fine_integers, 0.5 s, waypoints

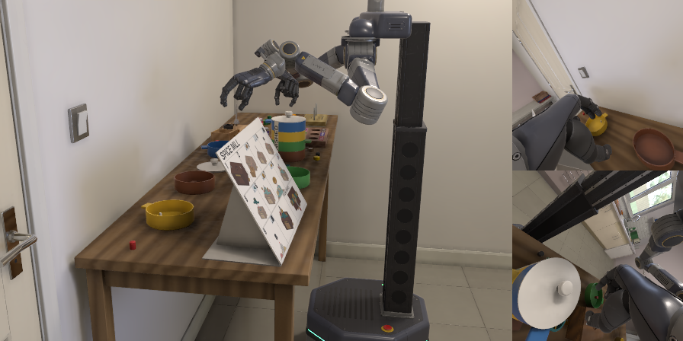R 359 43 234, 16 42 -89, -93 36 0, 27, tips 15 17 124, 15 76 126, 6 43 74, -10 40 66, -21 39 59. L 466 477 299, 43 5 -90, -58 -75 -32, 56, tips 15 -10 124, 24 -80 125, 6 -84 125, -10 -40 66, -22 -39 60. Base. Camera 87 2171 596, 17 -94 -28, -98 -18 0
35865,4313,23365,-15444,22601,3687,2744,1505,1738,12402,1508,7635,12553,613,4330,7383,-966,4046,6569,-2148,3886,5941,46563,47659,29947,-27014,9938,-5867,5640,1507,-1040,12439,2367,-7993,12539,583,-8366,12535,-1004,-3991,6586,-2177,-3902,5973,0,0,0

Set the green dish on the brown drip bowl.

35949,4286,23328,-15443,22609,3687,2762,1496,1751,12402,1501,7615,12554,611,4328,7390,-970,4072,6501,-2104,3878,5892,42093,42002,26435,-24518,18603,-3687,3903,1508,-1902,12444,2385,-7275,12539,581,-7322,12539,-1005,-3991,6573,-2153,-3911,5971,1,-6,0
